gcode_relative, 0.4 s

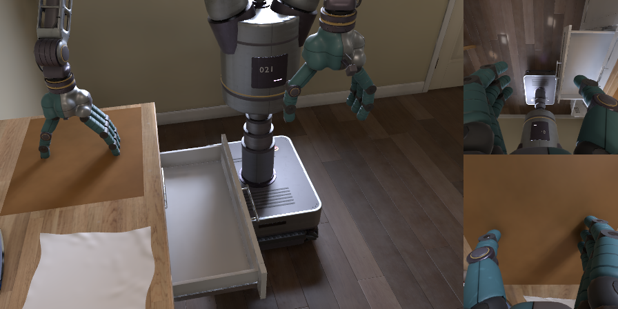R 448 -738 936, 0 0 -100, 1 100 0, 202, tips 0 -119 232, 37 117 235, 0 117 235, -37 117 235. L 753 -7 1183, 0 0 -100, 0 -100 0, 164, tips 0 101 233, 37 -91 235, 0 -91 235, -37 -91 235. Camera 1678 -430 1831, -76 13 -63, 19 98 -2

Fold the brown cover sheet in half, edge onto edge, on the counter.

T1 G91 G1 X-0.2 Y-0.2 Z2.5
T2 G91 G1 X0.0 Y0.0 Z0.0 A0.0 B0.0 C0.0 S134.9
T2 M100 (thumb) 0.0 -11.0 -0.8
T2 M100 (index) 0.0 13.9 -0.1
T2 M100 (middle) 0.0 13.9 -0.1
T2 M100 (ring) 0.0 13.9 -0.1
